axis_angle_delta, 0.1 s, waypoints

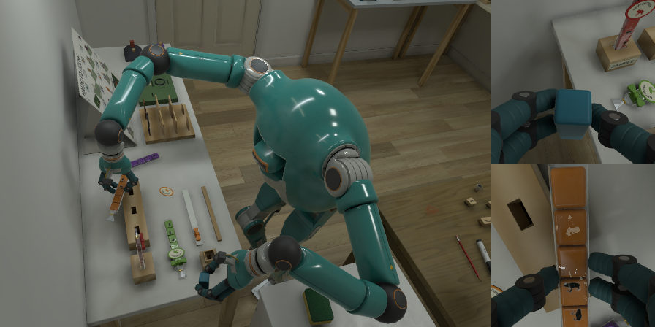R 587 -148 90, 0 -1 -100, 84 -55 0, 21, tips 0 -19 145, 12 19 146, -12 19 146. L 511 279 172, 59 -37 -72, -54 -84 0, 18, tips 0 17 145, 12 -17 146, -12 -17 146. Base. Camera 714 620 1040, -42 -53 -74, -85 51 11

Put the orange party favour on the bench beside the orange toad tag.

right position: -10.2 -1.6 0.6; rotation: -0.01 0.01 -1.00 36.5; gripper: 0.7; thumb: 0.0 1.1 -0.4; index: 0.0 -0.9 -0.2; middle: 0.0 -0.7 -0.3
left position: 0.0 -0.1 0.1; rotation: -0.32 -0.08 -0.94 0.7; gripper: 0.3; thumb: 0.0 -2.7 -1.4; index: 0.0 2.2 -0.9; middle: 0.0 2.5 -1.2
base: 0.0 0.0 0.0
